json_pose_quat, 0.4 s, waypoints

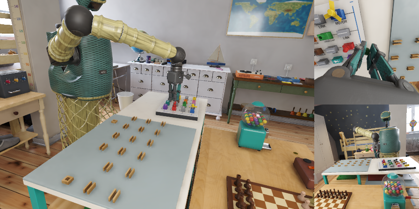R 756 82 129, 1 0 -100, -2 -100 0, 13. Base. Camera 1307 -755 441, -59 73 -34, 77 64 5
{"arm": {"position": [0.756, 0.082, 0.129], "rotation": [0.000, 1.000, -0.010, 0.003], "gripper": 0.013}, "base": [0.000, 0.000, 0.000]}

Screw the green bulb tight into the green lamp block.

{"arm": {"position": [0.741, 0.204, 0.127], "rotation": [0.000, 0.987, 0.162, 0.006], "gripper": 0.009}}
